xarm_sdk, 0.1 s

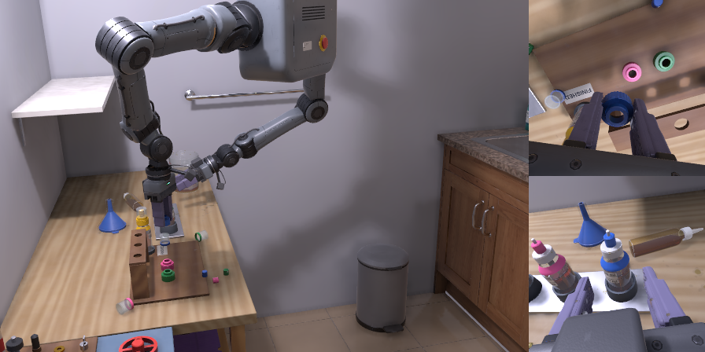R 436 51 96, 53 76 -37, 82 -57 0, 61. L 163 408 145, 0 0 -100, -26 96 0, 34. Base. Camera -843 1400 717, 53 -79 -31, -84 -55 -3
right.set_servo_cartesian([436.2, 51.3, 96.4, -179.9, -68.1, 54.9])
right.set_gripper_position(550)
left.set_servo_cartesian([163.4, 408.0, 145.1, -179.9, -0.1, -164.8])
left.set_gripper_position(309)
base.move(0.0, 0.0, 0.0)

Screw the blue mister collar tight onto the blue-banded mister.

right.set_servo_cartesian([436.3, 51.3, 96.4, -180.0, -68.0, 55.0])
left.set_servo_cartesian([201.1, 369.8, 154.9, -179.9, -0.2, -164.8])
left.set_gripper_position(0)
